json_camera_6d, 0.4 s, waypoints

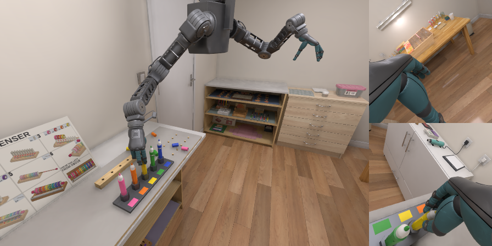R -177 157 708, 2 90 43, 17 42 -89, 13, tips 15 31 124, 24 59 126, 6 60 125, -10 40 60. L 724 -381 986, 1 90 43, -81 -24 53, 96, tips 15 12 123, 21 -106 124, 4 -106 125, -13 -107 122. Base. Camera 570, -1 -90 -43
{"right": {"position": [-0.177, 0.157, 0.708], "rotation": [0.985, -0.094, 0.143, 0.170, 0.425, -0.889], "gripper": 0.013, "thumb": [0.015, 0.031, 0.124], "index": [0.024, 0.059, 0.126], "middle": [0.006, 0.060, 0.125], "ring": [-0.010, 0.040, 0.060]}, "left": {"position": [0.724, -0.381, 0.986], "rotation": [-0.583, 0.358, -0.730, -0.813, -0.243, 0.530], "gripper": 0.096, "thumb": [0.015, 0.012, 0.123], "index": [0.021, -0.106, 0.124], "middle": [0.004, -0.106, 0.125], "ring": [-0.013, -0.107, 0.122]}, "base": [0.000, 0.000, 0.000]}

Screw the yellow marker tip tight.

{"right": {"position": [-0.177, 0.157, 0.707], "rotation": [0.867, 0.191, -0.460, -0.497, 0.386, -0.777], "gripper": 0.000, "thumb": [0.017, 0.046, 0.120], "index": [0.023, 0.051, 0.123], "middle": [0.006, 0.054, 0.123], "ring": [-0.010, 0.042, 0.056]}, "left": {"position": [0.724, -0.380, 0.986], "rotation": [-0.583, 0.358, -0.730, -0.813, -0.243, 0.530], "gripper": 0.096, "thumb": [0.015, 0.012, 0.123], "index": [0.021, -0.106, 0.124], "middle": [0.004, -0.106, 0.125], "ring": [-0.013, -0.107, 0.122]}, "base": [0.000, 0.000, 0.000]}
